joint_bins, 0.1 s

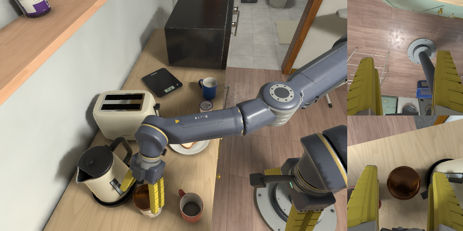R joints 85 -9 84 31 100 82 102, 922 -231 150, 46 27 -85, 48 -88 -1, 100. L joints 96 13 -85 86 136 -120 89, 604 -8 252, 0 0 -100, -44 -90 0, 110. Camera 870 12 789, -23 -59 -77, -88 47 -9

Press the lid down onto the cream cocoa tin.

129 128 128 128 128 129 128 231 128 128 128 128 128 128 128 255
